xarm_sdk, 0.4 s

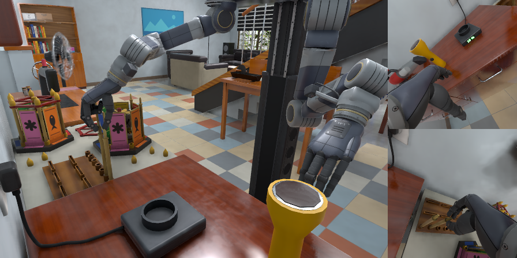R 638 -117 936, 3 -1 -100, 94 -34 3, 10, tips 15 35 125, 23 59 126, 7 60 125, -10 41 66, -22 39 59. L 351 379 893, 0 0 -100, -100 0 0, 96, tips 15 12 123, 21 -106 124, 4 -106 125, -13 -107 122, -28 -104 102. Base. Camera 829 547 1181, -59 -72 -37, -78 63 1
right.set_servo_cartesian([638.1, -116.6, 936.2, 178.2, 0.0, 70.2])
right.set_gripper_position(86)
right.move_thumb(14.8, 34.7, 124.5)
right.move_index(23.5, 58.9, 125.9)
right.move_middle(6.8, 59.9, 125.2)
right.move_ring(-10.2, 40.7, 65.9)
right.move_little(-21.9, 39.5, 59.2)
left.set_servo_cartesian([350.6, 379.4, 893.4, 179.8, 0.0, -90.0])
left.set_gripper_position(850)
left.move_thumb(15.1, 12.0, 123.1)
left.move_index(21.1, -105.7, 124.2)
left.move_middle(4.0, -106.2, 125.3)
left.move_ring(-12.5, -106.9, 121.5)
left.move_little(-28.1, -104.4, 102.2)
base.move(0.0, 0.0, 0.0)

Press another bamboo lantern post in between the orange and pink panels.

right.set_servo_cartesian([638.2, -116.5, 929.5, 178.2, 0.0, 70.2])
right.set_gripper_position(2)
right.move_thumb(14.8, 40.9, 124.6)
right.move_index(23.6, 50.5, 125.5)
right.move_middle(6.8, 51.9, 125.4)
right.move_ring(-10.2, 40.7, 65.6)
right.move_little(-21.5, 39.5, 58.8)
base.move(0.0, -0.2, 0.0)
